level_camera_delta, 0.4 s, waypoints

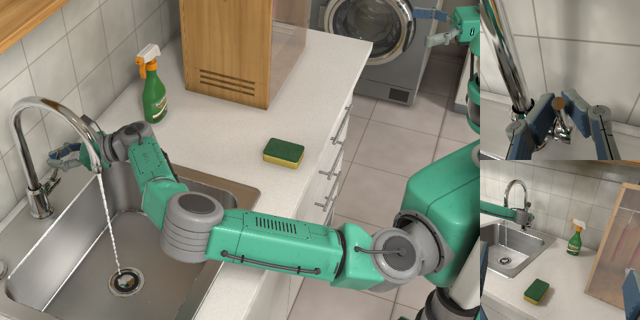R 402 701 1208, -100 7 1, 1 4 100, 116. L -423 948 1034, -96 29 6, 1 -16 99, 7. Base. Camera 1983, 0 68 74, 100 0 0

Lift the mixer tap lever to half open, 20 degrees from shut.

R500500500500500500500 L502501498500499500532 B500500500
